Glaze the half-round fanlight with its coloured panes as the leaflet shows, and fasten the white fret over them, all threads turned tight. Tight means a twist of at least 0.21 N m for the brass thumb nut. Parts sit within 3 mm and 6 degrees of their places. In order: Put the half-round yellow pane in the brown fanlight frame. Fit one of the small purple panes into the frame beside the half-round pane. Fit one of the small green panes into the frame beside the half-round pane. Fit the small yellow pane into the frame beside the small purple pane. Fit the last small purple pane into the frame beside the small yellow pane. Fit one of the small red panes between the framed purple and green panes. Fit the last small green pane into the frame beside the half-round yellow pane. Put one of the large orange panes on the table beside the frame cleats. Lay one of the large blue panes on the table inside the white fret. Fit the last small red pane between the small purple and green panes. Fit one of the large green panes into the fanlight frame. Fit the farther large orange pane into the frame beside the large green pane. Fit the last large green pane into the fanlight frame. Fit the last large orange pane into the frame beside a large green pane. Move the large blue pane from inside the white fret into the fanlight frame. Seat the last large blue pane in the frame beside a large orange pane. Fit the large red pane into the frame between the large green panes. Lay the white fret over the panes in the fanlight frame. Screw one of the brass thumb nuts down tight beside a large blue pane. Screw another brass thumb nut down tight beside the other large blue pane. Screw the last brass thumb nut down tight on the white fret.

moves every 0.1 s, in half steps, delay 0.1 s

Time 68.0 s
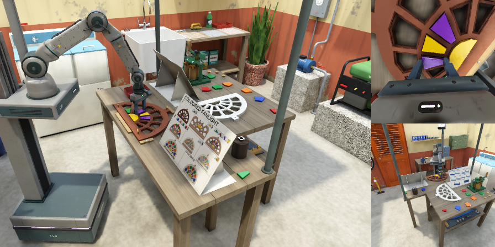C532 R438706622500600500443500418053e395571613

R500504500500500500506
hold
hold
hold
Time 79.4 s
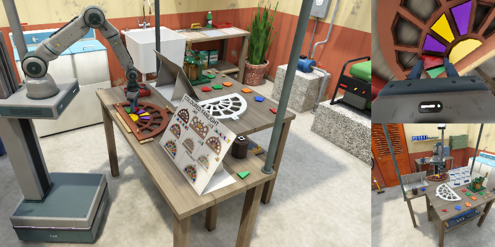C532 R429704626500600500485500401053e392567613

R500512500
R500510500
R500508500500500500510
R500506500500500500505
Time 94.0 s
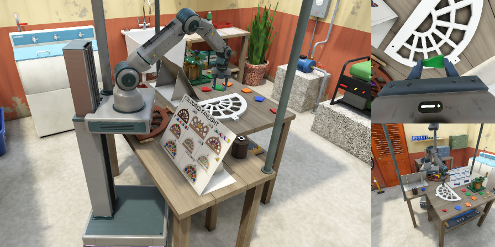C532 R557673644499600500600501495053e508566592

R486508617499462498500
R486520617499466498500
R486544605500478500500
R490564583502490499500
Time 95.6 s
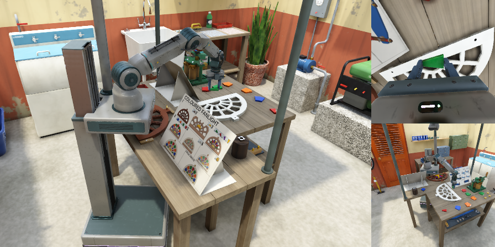C532 R554691675500600501598500521053e508590611

B474500483
B467500480
R498498499 B461500476
R499498498 B455500469
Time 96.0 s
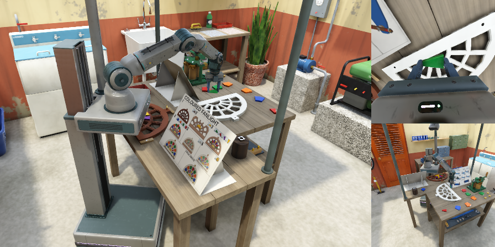C532 R550691665500600501599500513053e500590605

B450501463
B445501458
B440502453
B436502449
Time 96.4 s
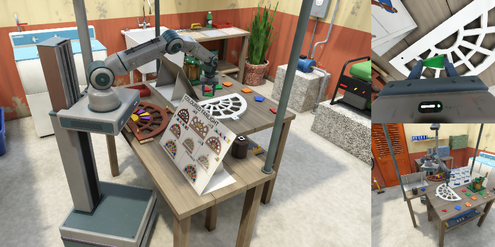C532 R541691652500600501600500503053e488590598

R499498498 B432502444
B429503442
B426503438
B424504435
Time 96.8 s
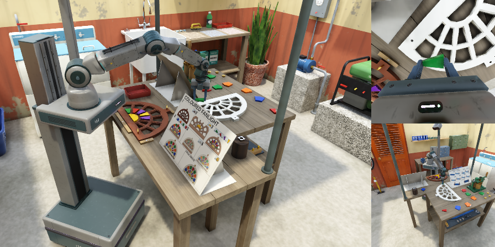C532 R526691634500600501599500487053e466590590

R500500500 B423504435
B422504434
B422504435
B422504435
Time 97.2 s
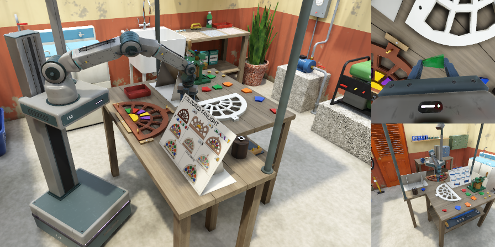C532 R504691614500600501594500467053e432590583

B424505434
B425504436
B427504439
B430504443
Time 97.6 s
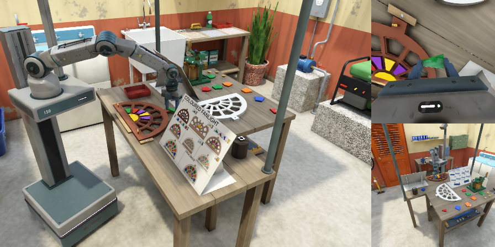C532 R482691600501600501587500451053e406590583

B433504444
B437503448
B442503453
B447503456
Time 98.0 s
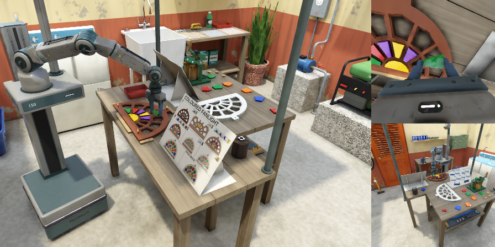C532 R461690593501600500578500438053e383590587

B452502459
R500500500 B457502466
B463502471
B469501475
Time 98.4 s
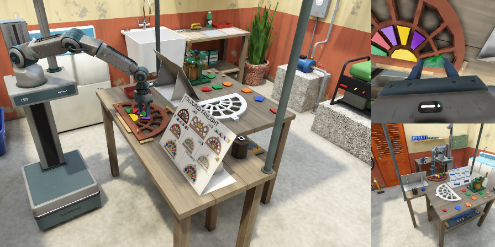C532 R448691589501600500572500431053e371590590

R501500498501500502500 B476501482
R501500502 B483501488
B490501492
hold
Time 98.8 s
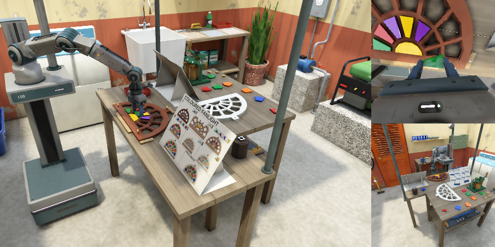C532 R440691589500600500568500427053e363590594

hold
hold
hold
hold
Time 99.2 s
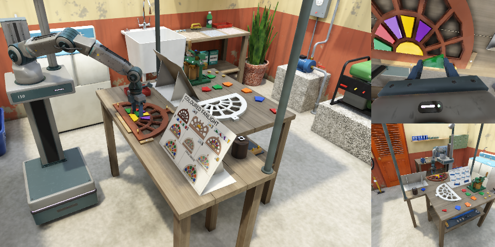C532 R440691589500600500568500427053e363590595

R500500500
hold
hold
hold
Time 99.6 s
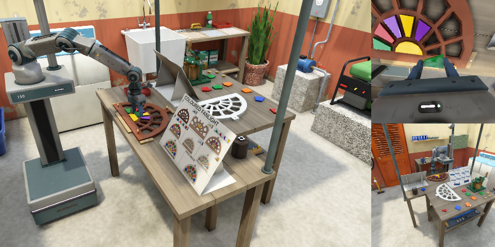C532 R440691588500600500568500427053e362591594

R499522496 B500500500
R498546494500502500500
R498558494
R499550496
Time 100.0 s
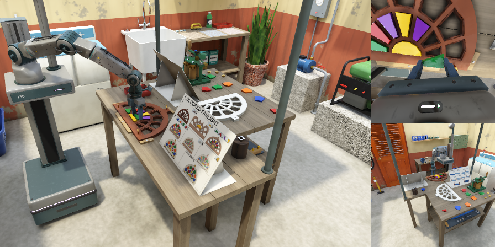C532 R440698587500600501567501426053e364595594

R499530498
R500510500
hold
hold
